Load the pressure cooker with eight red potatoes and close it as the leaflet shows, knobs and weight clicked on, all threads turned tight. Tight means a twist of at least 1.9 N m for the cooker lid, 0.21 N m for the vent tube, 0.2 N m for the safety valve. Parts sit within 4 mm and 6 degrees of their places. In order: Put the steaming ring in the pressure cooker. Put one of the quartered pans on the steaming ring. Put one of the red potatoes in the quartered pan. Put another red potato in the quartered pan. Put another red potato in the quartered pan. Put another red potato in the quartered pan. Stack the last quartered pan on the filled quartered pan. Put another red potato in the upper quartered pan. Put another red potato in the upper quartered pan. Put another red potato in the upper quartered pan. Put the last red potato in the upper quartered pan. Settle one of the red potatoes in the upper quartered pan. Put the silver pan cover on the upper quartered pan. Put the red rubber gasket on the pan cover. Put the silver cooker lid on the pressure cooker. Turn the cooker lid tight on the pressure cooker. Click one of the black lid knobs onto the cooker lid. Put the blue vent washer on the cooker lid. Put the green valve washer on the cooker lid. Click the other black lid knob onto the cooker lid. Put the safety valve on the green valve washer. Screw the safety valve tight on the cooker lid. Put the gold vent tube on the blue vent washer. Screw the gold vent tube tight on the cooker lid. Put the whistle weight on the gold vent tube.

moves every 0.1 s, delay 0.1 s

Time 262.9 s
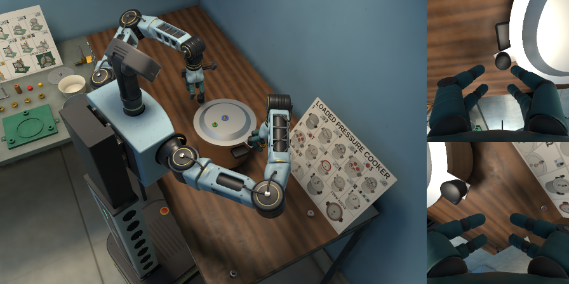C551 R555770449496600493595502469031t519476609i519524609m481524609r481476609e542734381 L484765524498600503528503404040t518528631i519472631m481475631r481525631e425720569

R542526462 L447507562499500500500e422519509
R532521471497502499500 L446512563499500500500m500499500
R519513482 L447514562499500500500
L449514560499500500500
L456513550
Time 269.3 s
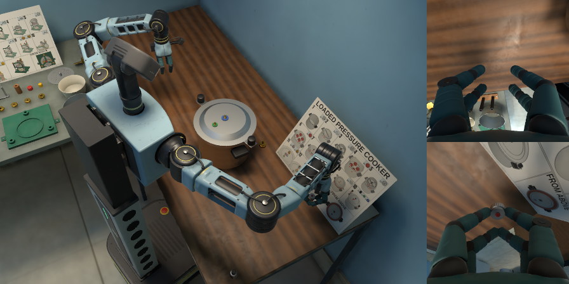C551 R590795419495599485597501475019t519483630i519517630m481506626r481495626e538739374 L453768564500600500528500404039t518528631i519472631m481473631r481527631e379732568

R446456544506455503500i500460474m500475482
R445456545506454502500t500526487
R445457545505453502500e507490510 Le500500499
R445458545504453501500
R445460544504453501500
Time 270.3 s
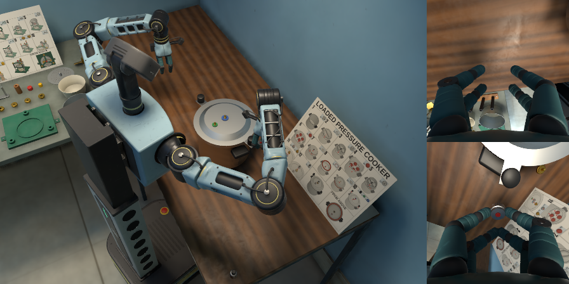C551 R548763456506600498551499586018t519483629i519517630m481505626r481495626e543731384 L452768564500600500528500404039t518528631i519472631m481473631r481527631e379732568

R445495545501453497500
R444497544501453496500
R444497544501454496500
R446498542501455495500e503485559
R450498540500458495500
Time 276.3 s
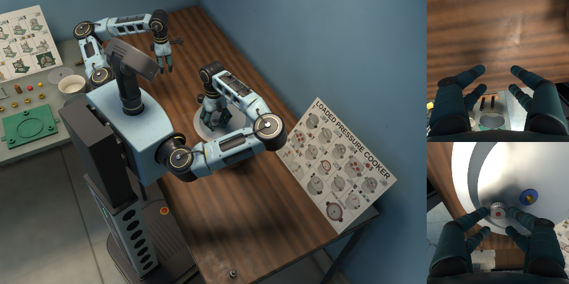C551 R507768483508598484589500546030t518477631i519523631m481521631r481478631e546716428 L452768564500600500528500404039t518528631i519472631m481473631r481527631e379733568

R506497506500431499500e502507500
R504498507500431499500m500501500e503508498
R503499507500430499500e504510495
R501499508500430500500e505512493
R499500508500430500500e505512491
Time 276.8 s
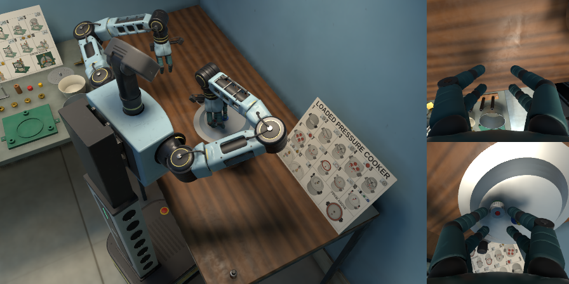C551 R510767486518598499510500599030t518477631i519523631m481523631r481477631e547719428 L452768564500600500528500404039t518528631i519472631m481473631r481527631e379733568

R497499507500430500500
R495498506500430500500
R494498505500430500500
R493499505500431499500
R492500503500431499500e503513492
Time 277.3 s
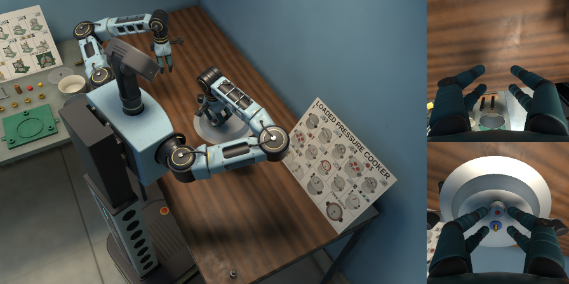C551 R508767490511598514421500562030t518477631i519523631m481523631r481477631e549725424 L452768564500600500528500404039t518528631i519472631m481473631r481527631e379733568

R491500502500432500500e503511492
R492502500500441500500e502512495
R493505499500454500500e502511497
R496505498500472500500e501509499
R498503498500486500500
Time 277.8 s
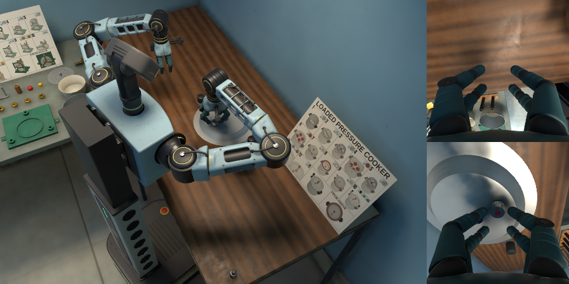C551 R505768491497598517402500483030t518477631i519523631m481523631r481477631e551730421 L452768564500600500528500404039t518528631i519472631m481473631r481527631e379733568

hold
hold
hold
Rt500505500i500494500m500495500r500505500
hold
Ri500494500r500505500
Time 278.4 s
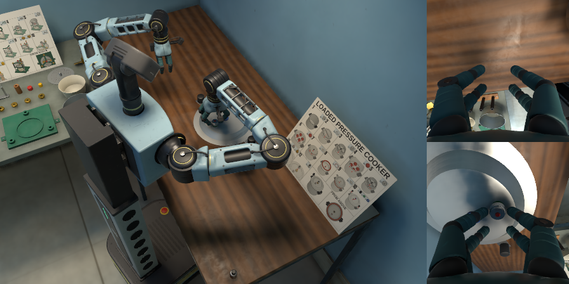C551 R505768491496598517403500475026t518479631i519521631m481521631r481478631e551731421 L452768564500600500528500404039t518528631i519472631m481473631r481527631e379733568

Rt500499500i500499500m500495500r500505500
Rt500502499i500495498m500497499r500503499
Rt500507498i500488496m500491497r500509497
Rt500512496i500482493m500486494r500514494
Rt500512496i500481493m500486494r500515494
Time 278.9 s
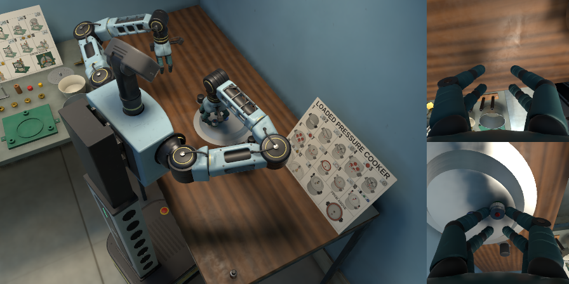C551 R505769491496598517403500475022t518481631i519518631m481514629r481487630e551731421 L452768564500600500528500404039t518528631i519472631m481473631r481527631e379733568

R500499499501502500500t500513496i500480493m500490496
R501499499501511500500i500480492
R502499499500524500500r500505498
R505499499500541500500
R507499498500555500500
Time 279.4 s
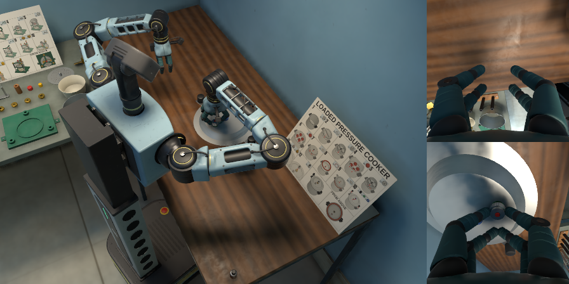C551 R505768491498598518400500491020t518481631i519518631m481506627r481494627e551731421 L452768564500600500528500404039t518528631i519472631m481473631r481527631e379733568

R508499497500565500500e497485507
R508499495500569500500
R507499493500570500500
R506499492500570500500
R504499490500570500500e495487511
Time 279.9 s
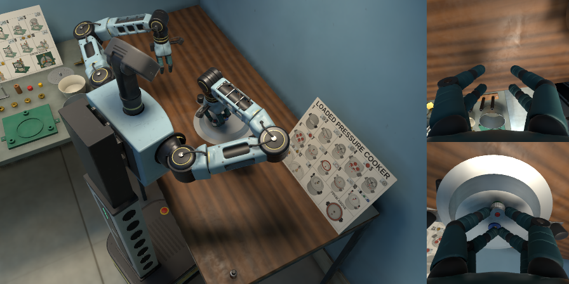C551 R509769489513598512432500574020t518482631i519518631m481506627r481494627e550726424 L452768564500600500528500404039t518528631i519472631m481473631r481527631e379733568

R502499490500570499500e495486511
R500499489500570499500e495487510
R499499489500570499500e496489508
R497499489501570500500e496491505
R495500490501570500500e497492503
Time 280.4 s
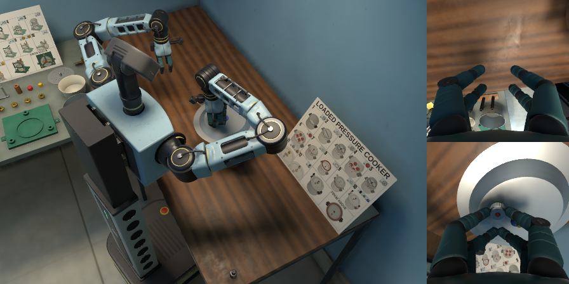C551 R510769485517598495526500597020t518482631i519518631m481506627r481494627e548721428 L452768564500600500528500404039t518528631i519472631m481473631r481527631e379733568

R494499491501570500500e497492501
R492499492500570500500e498493500
R491499494500569500500e498493498
R490500496500569500500e499494495
R490499497500569500500e499493492
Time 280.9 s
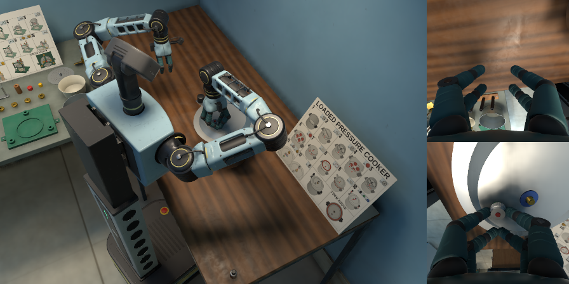C551 R507769482506598483595500531020t518482631i519518631m481506627r481494627e547717428 L452768564500600500528500404039t518528631i519472631m481473631r481527631e379733568

R490499499500568500500
R492499500500559500500
R493499501500546500500
R496499500501528500500
R498499499501514500500
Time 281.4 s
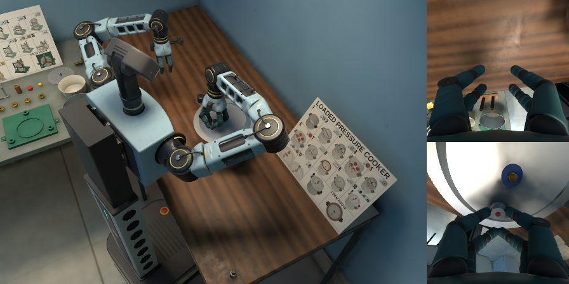C551 R503769483491598484586500449020t518482631i519518631m481506627r481494627e546715425 L452768564500600500528500404039t518528631i519472631m481473631r481527631e379733568

hold
R499499499
hold
hold
Rt500506498i500489497m500497499r500503499
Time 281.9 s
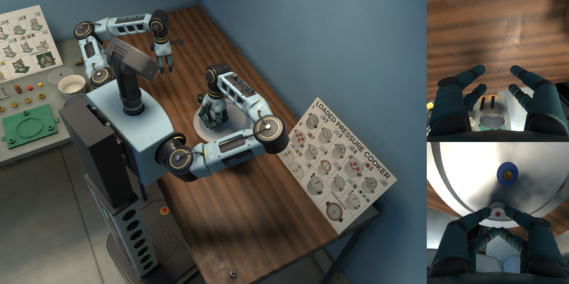C551 R503769483490598485582500443020t518482631i519518631m481506627r481494627e546715424 L452768564500600500528500404039t518528631i519472631m481473631r481527631e379733568

R499498498t500499500i500501500m500501500r500501500
Rt500498500i500502500m500502500r500498500
R499498498500498500500t500496500i500504499m500504500r500496500
R501500498500489500500t500494500i500504499m500509501r500490501
R503501498500476500500t500496500m500511503r500488503
R506501497500459500500t500499500i500501500m500511503r500488503
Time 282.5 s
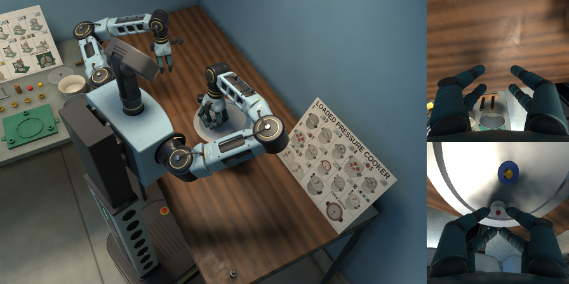C551 R503768483490598485584500445028t518478631i519522631m481511627r481490628e546715424 L452768564500600500528500404039t518528631i519472631m481473631r481527631e379733568

R507501497500445500500m500508502e500505510
R508500498500435500500m500505501r500495501e500505510
R508500499500431500500m500503501r500497501e500505509
R508498501500430500500m500502501e501507507
R508497503500431500500e501506504
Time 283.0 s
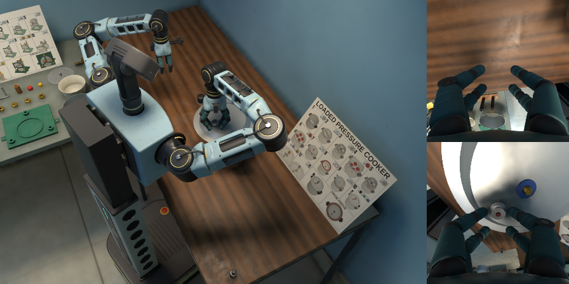C551 R506769482503598483599500517031t518477631i519524631m481522630r481478631e547717428 L452768564500600500528500404039t518528631i519472631m481473631r481527631e379733568

R508496504500431500500r500499500
R506496506500431499500
R505496507500430499500
R502498507500430499500
R501499508500430500500e504510493
